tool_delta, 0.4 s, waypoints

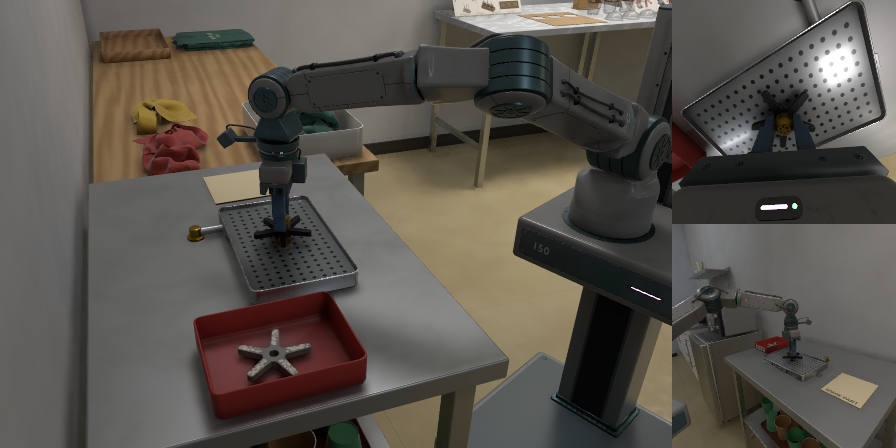R -93 496 926, -1 100 0, 8 0 100, 26. Camera 561, 0 48 88, 100 0 0

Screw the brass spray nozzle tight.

R499500501500500417511
